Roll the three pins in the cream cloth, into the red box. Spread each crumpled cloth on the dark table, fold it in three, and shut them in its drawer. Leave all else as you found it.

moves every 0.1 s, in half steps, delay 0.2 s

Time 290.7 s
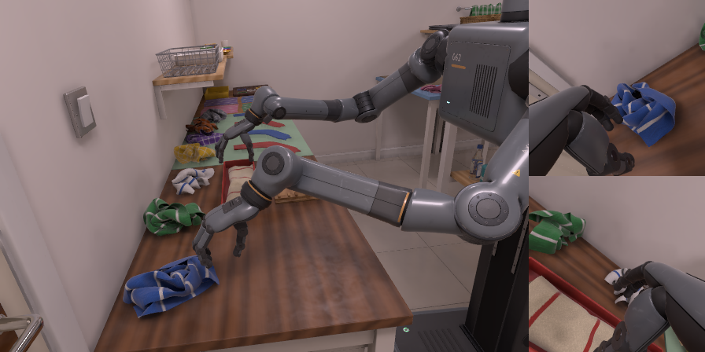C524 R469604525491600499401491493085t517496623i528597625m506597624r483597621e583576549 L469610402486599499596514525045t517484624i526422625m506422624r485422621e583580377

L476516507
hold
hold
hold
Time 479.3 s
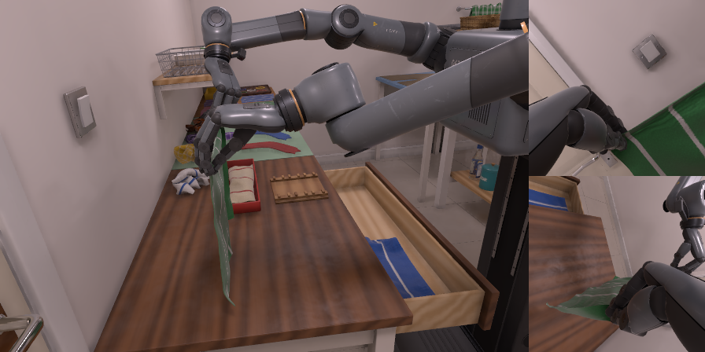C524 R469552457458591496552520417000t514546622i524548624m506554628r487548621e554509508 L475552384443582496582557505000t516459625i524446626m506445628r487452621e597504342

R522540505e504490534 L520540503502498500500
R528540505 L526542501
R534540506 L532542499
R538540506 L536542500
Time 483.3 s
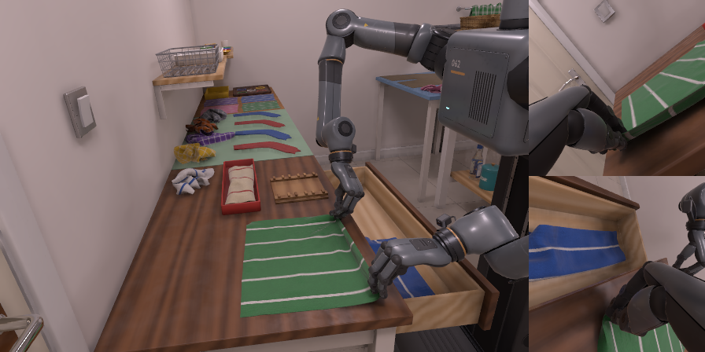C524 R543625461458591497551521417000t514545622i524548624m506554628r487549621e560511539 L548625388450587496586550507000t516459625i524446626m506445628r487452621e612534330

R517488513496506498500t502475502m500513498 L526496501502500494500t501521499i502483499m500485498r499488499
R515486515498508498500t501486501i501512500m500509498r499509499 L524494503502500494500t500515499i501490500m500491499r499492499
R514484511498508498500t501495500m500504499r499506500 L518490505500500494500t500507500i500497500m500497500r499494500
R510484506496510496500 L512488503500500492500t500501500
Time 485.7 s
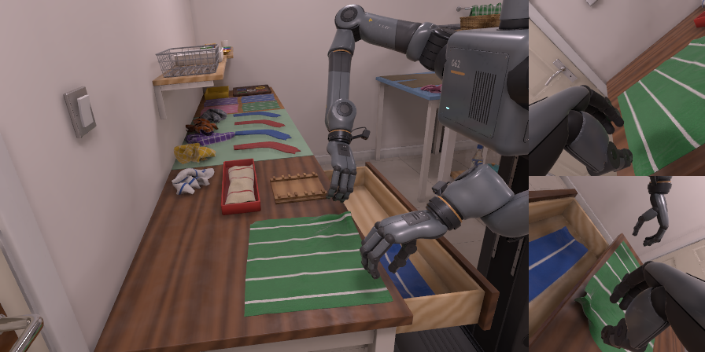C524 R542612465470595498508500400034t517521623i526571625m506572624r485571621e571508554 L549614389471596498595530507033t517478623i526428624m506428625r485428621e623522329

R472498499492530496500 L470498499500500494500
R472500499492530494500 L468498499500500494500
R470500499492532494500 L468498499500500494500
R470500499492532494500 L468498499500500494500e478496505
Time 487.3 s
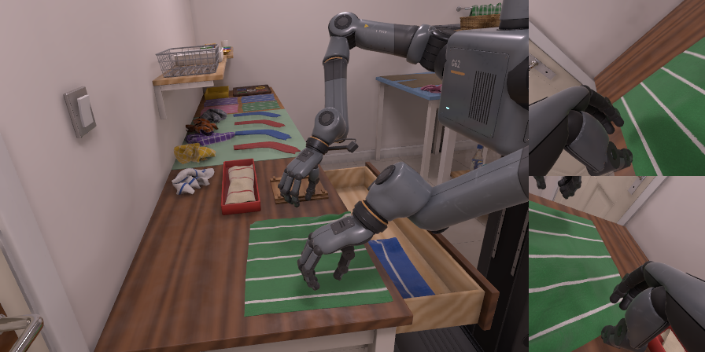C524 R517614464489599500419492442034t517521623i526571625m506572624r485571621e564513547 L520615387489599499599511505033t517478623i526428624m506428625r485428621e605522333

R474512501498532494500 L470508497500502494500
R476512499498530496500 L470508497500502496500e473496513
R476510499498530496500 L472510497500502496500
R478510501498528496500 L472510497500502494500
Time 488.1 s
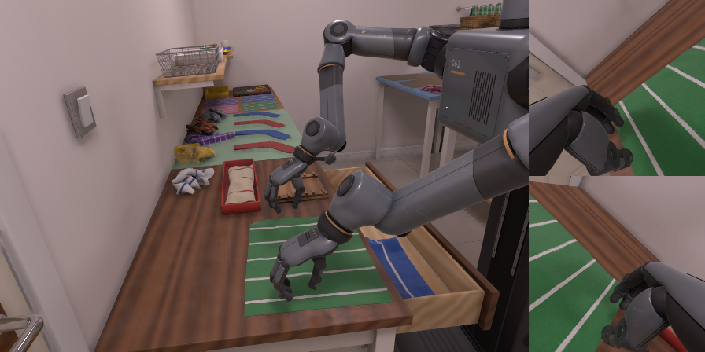C524 R507619464498600500402498482034t517521623i526571625m506572624r485571621e558518538 L508619386497600500600503502033t517478623i526428624m506428625r485428621e594523338

R486508499500520496500e491500476 L480506499500502496500
R490504500 L490504500
hold
hold
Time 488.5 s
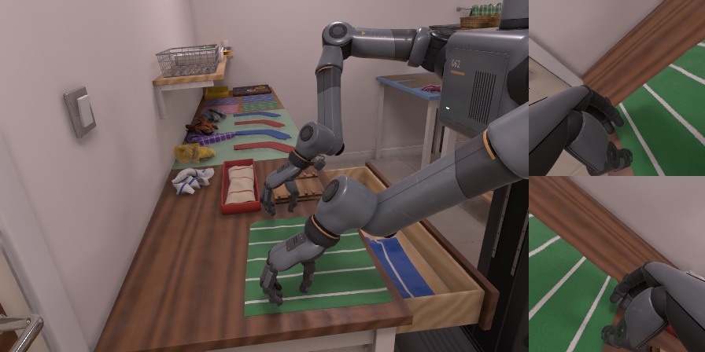C524 R503621464501600500400501499034t517521623i526571625m506572624r485571621e556520533 L503621386500600500600500500033t517478623i526428624m506428625r485428621e590523341

hold
hold
R500508500 L498508498
R502516500 L496518498
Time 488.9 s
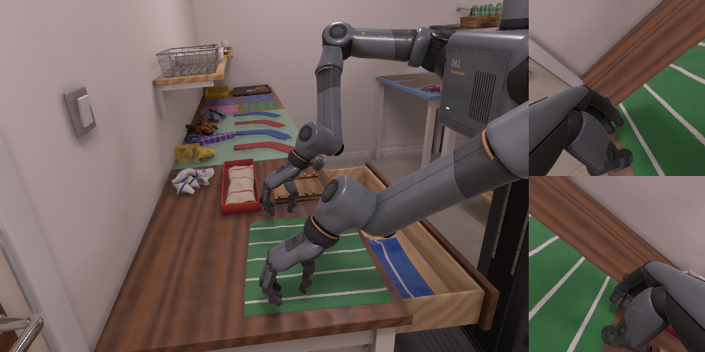C524 R503621464501600500400501500034t517521623i526571625m506572624r485571621e556520533 L503621386500600500600500500033t517478623i526428624m506428625r485428621e589523341

R502522500 L494524500
R502522500 L494524500
R502522500 L496522500
R500518500 L496518500500500502500
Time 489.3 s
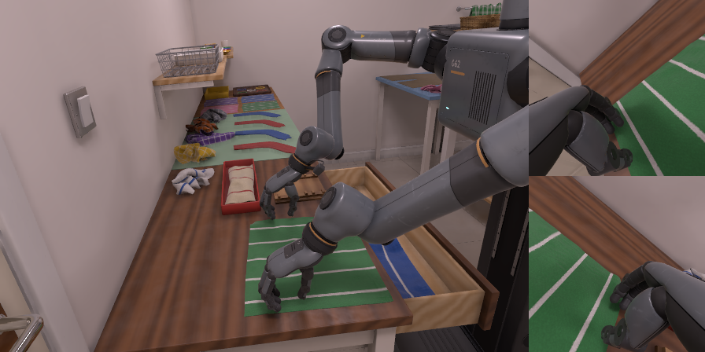C524 R503624464501600500400501499034t517521623i526571625m506572624r485571621e555522532 L502624385500600500600500500033t517478623i526428624m506428625r485428621e588525341

R502510500 L498510500
hold
hold
hold
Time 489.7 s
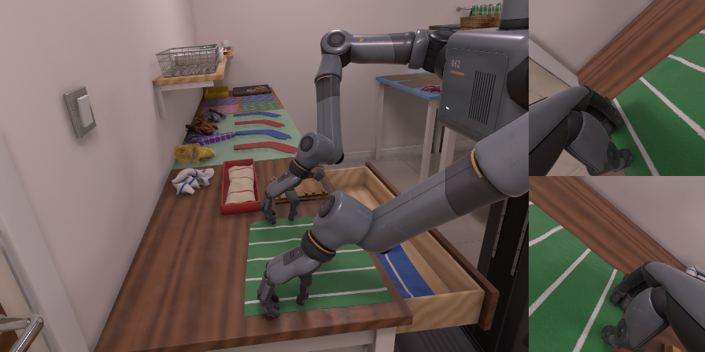C524 R503628464501600500400501500034t517521623i526571625m506572624r485571621e555525532 L501628385500600500600500500033t517478623i526428624m506428625r485428621e587528342

R500502500 L500502500
R500504500 L500504500
R500506500 L500506500
R500506500 L500506500
R500508500 L500508500
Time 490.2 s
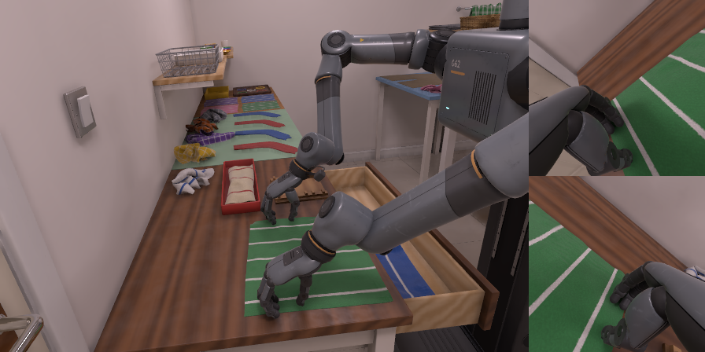C524 R503628464501600500400501500034t517521623i526571625m506572624r485571621e555525532 L501628385499600500600501500033t517478623i526428624m506429624r485428621e587529342

hold
R500508500
R500510500
Rm500500501
hold
Rt500501501 Li500501501
R502508500i500502501 Lt500499501
Lm500499501
Rt501501500 Lm500499500
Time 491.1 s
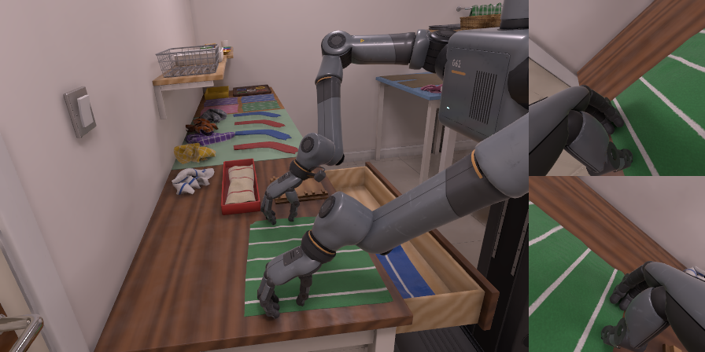C524 R503628464500600500400500500033t516521624i526571624m506571624r485571621e555526532 L501628385499600500600501500033t517478623i526428625m506429624r485428621e587529342

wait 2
Rt500507500i499494500m500495500r500495500 Lt500492499i499508499m500505500r500505500
Rt500506500
Rt500506500i499493500m500494500r500495500 Li499507499m500505500r500505500
Rt500506500i499493500m500494500r500495500 Lt500495500i500505500m500505500r500505500
Rt500506500i499493500m500495500r500495500 Lt500496500i500504500m500505500r500505500
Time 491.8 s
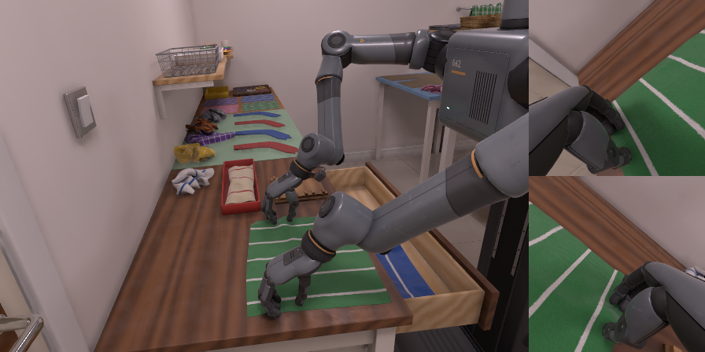C524 R503628464500600500400500500025t517527624i525568625m506568625r486568621e555526532 L501628385499600500600501500025t516474624i525435625m506432625r486432621e587529342

Rt500506499i499492499m500494499r500495500 Lt500495500i500505500m500505500r500505500
Rt500507499i499492499m500494499r500494500 L500508498t501494500i500505500m500505500r500506500
Ri499493499m500495500r500494500 Lt501494500i500505500m500505500r500506500
Rt500505500i499495500m500496501r501494500 Lt501494500i500505500m500505500r501506500
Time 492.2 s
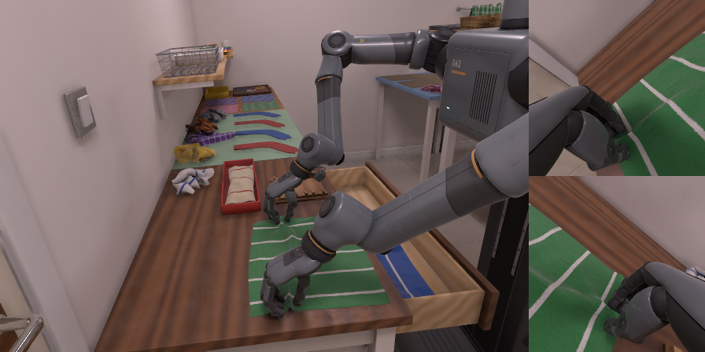C524 R503628464501600500400501499012t517532624i525560625m506561625r486562621e555526532 L501628385499600500600501500015t516470624i525440625m506438625r486438621e587529342

Rt500504500i500495500m500496500r501494500 Lt500493500i499506500m500505500r501506500
Rt500505500i499494500m500495500r501494500 Lt500493499i499506500m500505500r501506500
Rt500507500m500495500r501494500 L498508500t500492499i499506499m500505500r501506500
Rt500505499i500499499m500495500r500495499 Lt501495500m500505500r500505499
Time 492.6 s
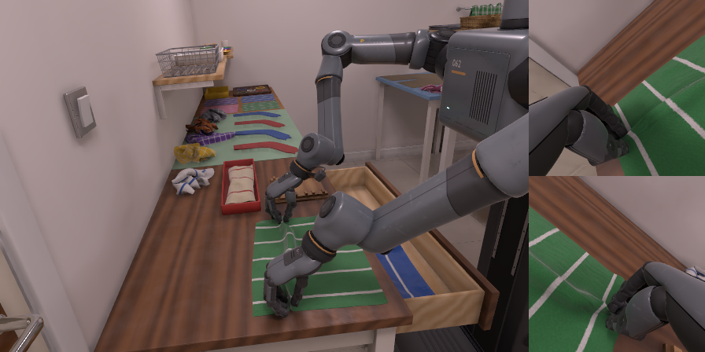C524 R503628464501600500400501500002t516536624i524554625m506555625r487554621e555526532 L502628385499600500600501500003t516465624i524446625m506444625r487446621e587529342

R500510502t501506498i500496499m500498499 Lt501497499m500506499
Rt502517494i499490496m500495497 Lt501490497i500506498m500502499
Rt503527490i499485494m500493496 Lt503480493i499512495m500505497
Rt505533487i498481492m500491496 Lt504470488i499516493m500507496
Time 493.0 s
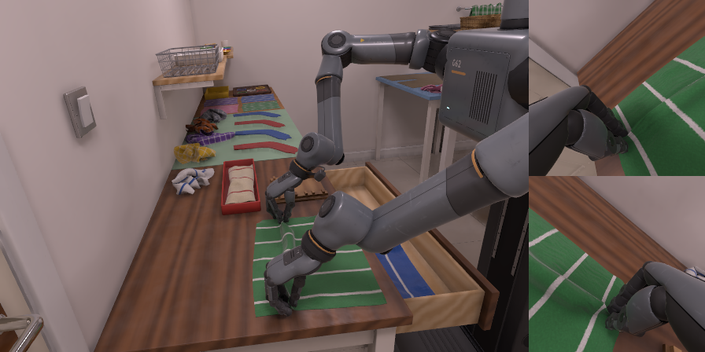C524 R503628464501600500400501500000t516536625i524552625m506552625r487548621e555526532 L501628385499600500600501500000t516463625i524448625m506449625r487452621e587529342

R500508502 Lt505468487i499518492m500508496
hold
Lt505470487
R500510502m500490495
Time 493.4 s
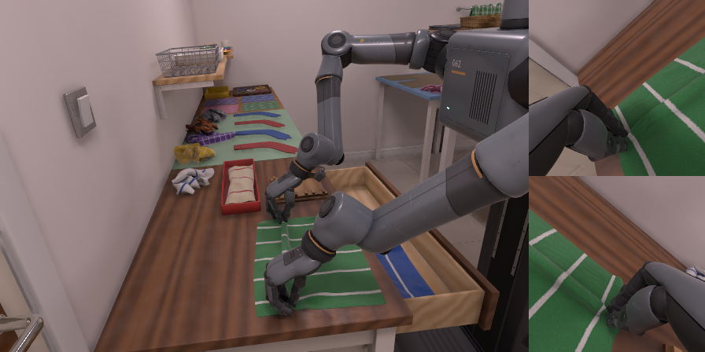C524 R503628464501600500400501500000t516539624i524551625m506552625r487548621e555526532 L501628385499600500600501500000t516462624i524449625m506449625r487452621e587529342

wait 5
R500508502
hold
R500510502
hold
hold
hold
hold
R500508502 L500510498
hold
hold
R498492502502502500500 L498494498
R496476502 L498476498500500498500
R494460500 L496460500
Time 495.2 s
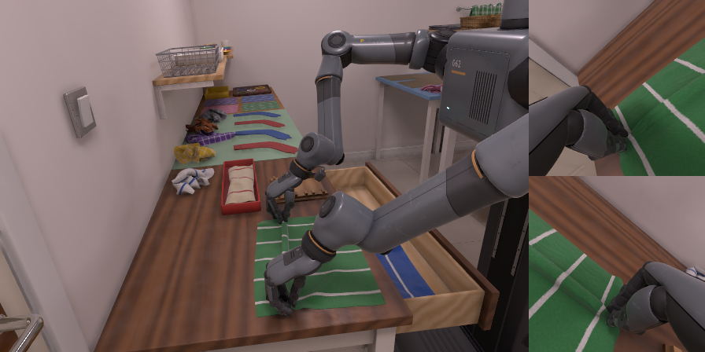C524 R503628464501600500400501500000t516540625i524551625m506552626r487548621e555526532 L501628385499600500600501500000t515461624i524449625m506449625r487452621e587529342

R496452500 L500452500
R490448500500498500500e508460506 L500448500500498500500
R484448499e508462504 L498448500500496498500
R476446499500496500500e508466502 L494446500500494498500
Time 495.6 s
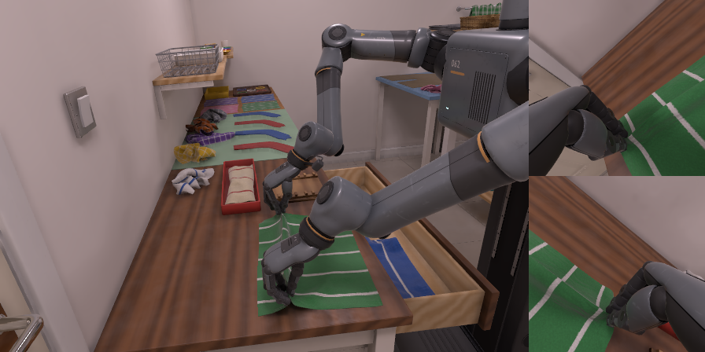C524 R502619464501600500400501500000t516540625i524551625m506552625r487548621e556521533 L501620385500600500600500500000t515461624i524449625m506449625r487452621e588524341

R472446499500494500500e510464504 L494444500500492500500
R474444501500492502500e510466502 L494442500500494500500
R476442499500494502500 L494440500500494500500
R480442499500496500500 L496440500e510470502
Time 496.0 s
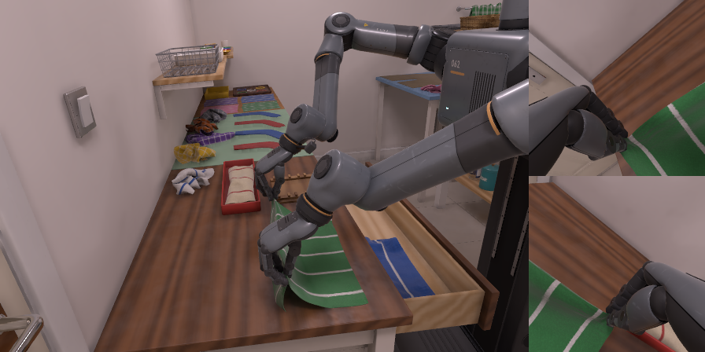C524 R497608464501600500400501496000t516540624i524551625m506552625r487548621e558513534 L500608385500600500600500505000t515461624i524449625m506449625r487452621e591517341

R482442499500498500500 L494442500e512468503
R486442499 L494444498
R490444500 L494446500
R492448500 L492446500
